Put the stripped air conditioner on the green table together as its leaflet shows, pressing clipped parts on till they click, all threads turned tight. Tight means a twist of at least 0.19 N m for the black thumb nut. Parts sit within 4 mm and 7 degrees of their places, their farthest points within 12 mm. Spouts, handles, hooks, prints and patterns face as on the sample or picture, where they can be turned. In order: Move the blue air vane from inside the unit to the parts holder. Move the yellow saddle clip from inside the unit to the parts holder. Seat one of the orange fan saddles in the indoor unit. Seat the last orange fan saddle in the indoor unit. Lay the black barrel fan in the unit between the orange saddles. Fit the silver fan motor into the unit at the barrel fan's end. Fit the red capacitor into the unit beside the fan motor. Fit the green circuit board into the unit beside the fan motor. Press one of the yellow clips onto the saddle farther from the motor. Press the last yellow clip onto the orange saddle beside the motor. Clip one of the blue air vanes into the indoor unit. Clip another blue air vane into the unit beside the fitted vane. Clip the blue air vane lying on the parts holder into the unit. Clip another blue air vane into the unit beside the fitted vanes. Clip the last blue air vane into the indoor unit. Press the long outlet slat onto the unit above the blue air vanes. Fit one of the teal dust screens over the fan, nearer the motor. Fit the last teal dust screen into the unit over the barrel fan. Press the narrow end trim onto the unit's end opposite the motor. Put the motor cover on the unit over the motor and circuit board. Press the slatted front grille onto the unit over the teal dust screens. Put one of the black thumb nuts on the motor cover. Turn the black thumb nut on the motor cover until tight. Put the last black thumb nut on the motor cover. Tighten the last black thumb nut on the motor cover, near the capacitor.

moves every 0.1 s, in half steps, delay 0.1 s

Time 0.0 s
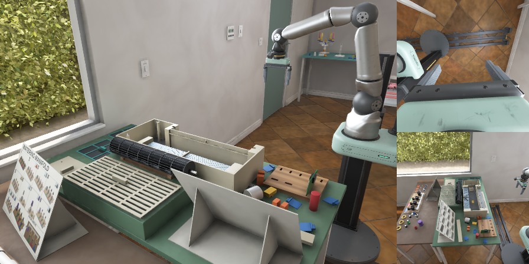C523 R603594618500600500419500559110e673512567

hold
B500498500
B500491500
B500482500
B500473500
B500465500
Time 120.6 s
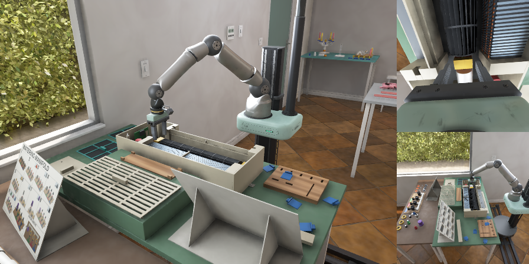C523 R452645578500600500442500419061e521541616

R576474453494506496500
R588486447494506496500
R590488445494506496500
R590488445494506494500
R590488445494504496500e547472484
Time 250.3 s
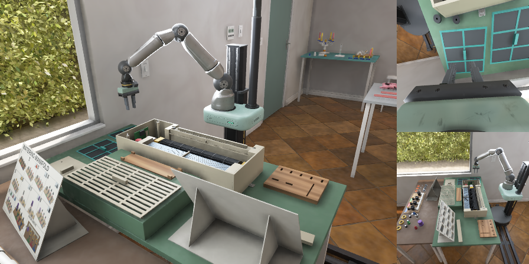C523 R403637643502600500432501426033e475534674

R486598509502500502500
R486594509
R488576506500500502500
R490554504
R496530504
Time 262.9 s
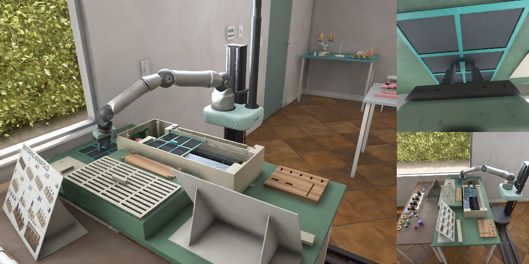C523 R371672597473594522437500422035e457586632

R500500500500500500465
hold
hold
hold
hold
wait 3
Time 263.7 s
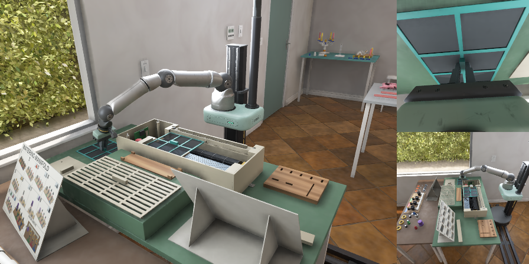C523 R371672597473594522437500422011e457587632

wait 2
R500486500
R500468500
R502442500
R502422500
R502404500
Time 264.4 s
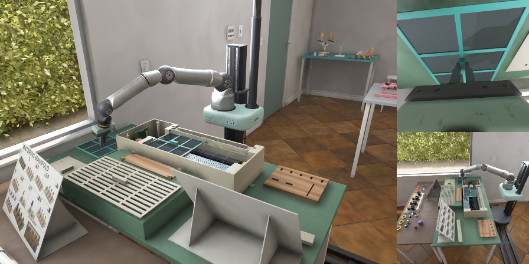C523 R371660596473594522437500422011e459579633

R502396500
R510392496
R522398491
R547418478500498500500e528436505
R569440465
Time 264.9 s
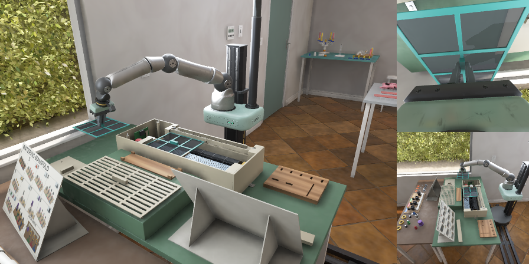C523 R377633594473594521438500422011e465563635

R586464455
R594486449
R594498449
R594500449500498498500
R596500450
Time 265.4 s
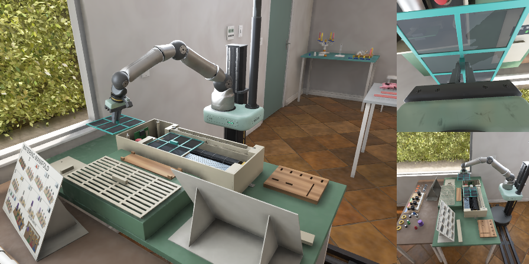C523 R402628580473594521438500421011e478548631

R596500452
R596500452
R596500452
R596500450500498500500
R596500450
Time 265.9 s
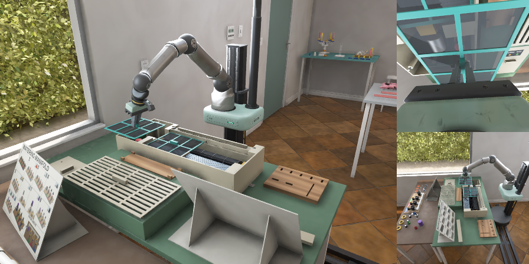C523 R429628566473594521439500421011e490541626

R596500452
R596500452
R596500452
R596500452
R596500452500498500500
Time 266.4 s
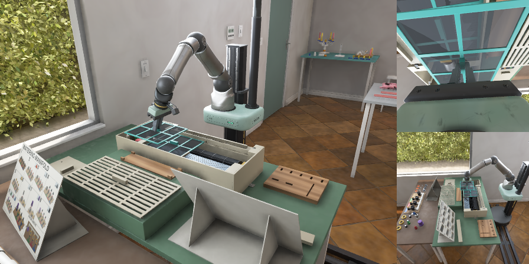C523 R456628553473594521439500421011e502540619

R596500452
R596504452
R594508451
R594512451500498500500
R594514451
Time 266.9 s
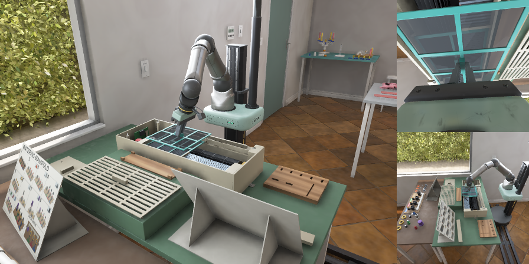C523 R483630539472594520440500420011e512543611

R594518451
R594520451
R594522453500498498500
R590522457
R571518465
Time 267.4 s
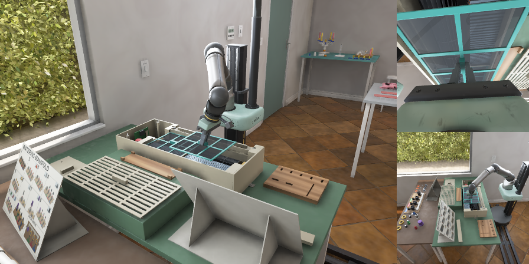C523 R509636526473594520441500419011e523553600

R551512474
R527506485
R510502492
R502500498
hold
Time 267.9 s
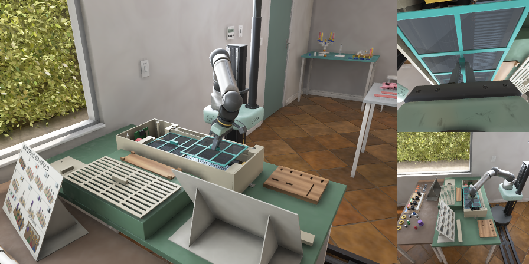C523 R517637522473594520441500419011e527557596

hold
R500500500500500502500
hold
hold
R500508502
R500518502502498500500
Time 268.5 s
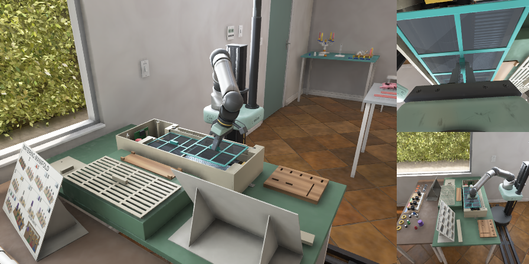C523 R517638522472594520441500419011e528557596

R500522500
R500520500
R500518500
R500522502
R500526502500500500500
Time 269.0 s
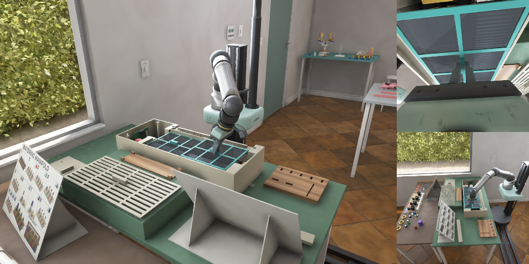C523 R517642522471594520442500419011e528559595

R500526502
R500526502
R500524500
R500518502
hold
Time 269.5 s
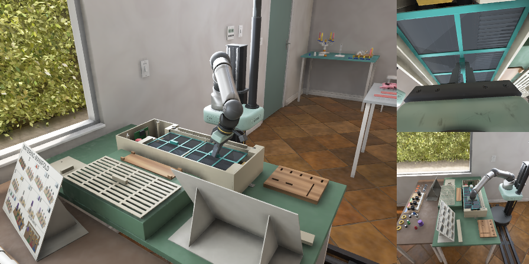C523 R517646522472594520442500419011e527560595

hold
R500508502502500502513
R500502502
R500500502
hold
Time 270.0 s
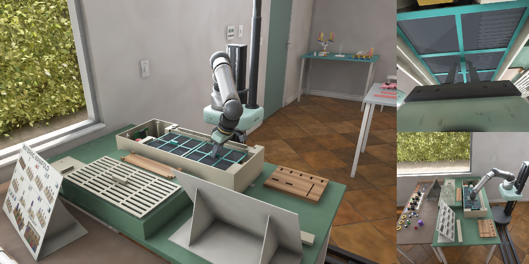C523 R517646522471594521442500419024e528560595

hold
R500488500e492496502
R500474500
R498458500
R500448498
R500454500
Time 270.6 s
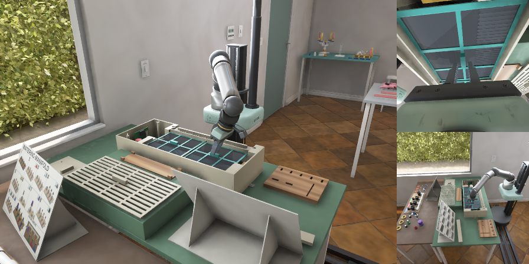C523 R517639522471593521442500419024e527557596

R500470500
R500486500
hold
hold
hold
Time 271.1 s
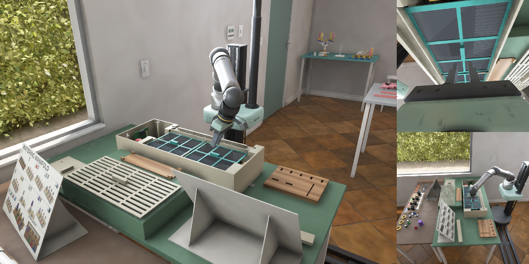C523 R517633522471593521442500419024e527556597

B500502500
B500507500
B500515500
B501523500
B501530500
B499536500
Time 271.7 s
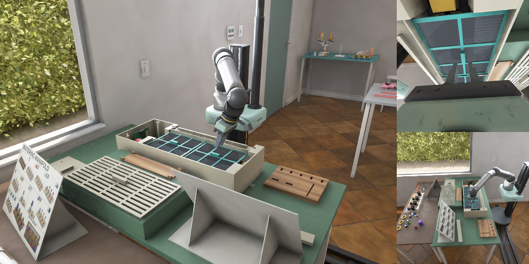C523 R523633517471593521442500419024e535556591

B500542501
B501548501
B500553500
B500558500
B500562501
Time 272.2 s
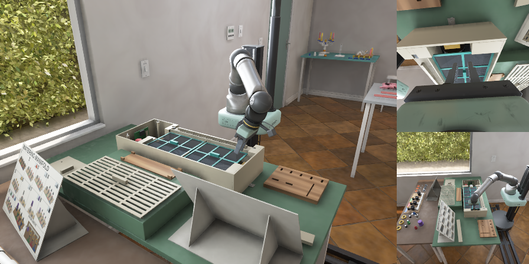C523 R544633502471593521442500418024e558556575

B501565501
B501567500
B500568500
B500569501
B500569501
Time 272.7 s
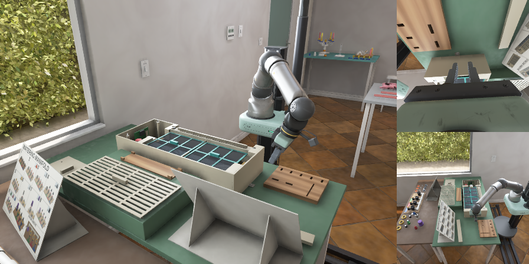C523 R575633480471593521442500418024e589556553

B501568500
B501566500
B500563501
B501560501
B501556500
